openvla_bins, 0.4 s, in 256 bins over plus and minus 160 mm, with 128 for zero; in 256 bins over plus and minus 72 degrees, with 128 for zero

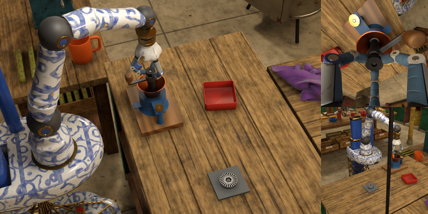R -36 -120 1873, 6 66 75, -63 -55 54, 28, tips 0 -23 131, 18 12 131, -19 12 132. Base. Camera 2295, -5 -67 -74

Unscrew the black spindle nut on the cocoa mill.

128 128 128 123 76 70 54 128 121 131 136 136 134 119 134 133 128 128 128
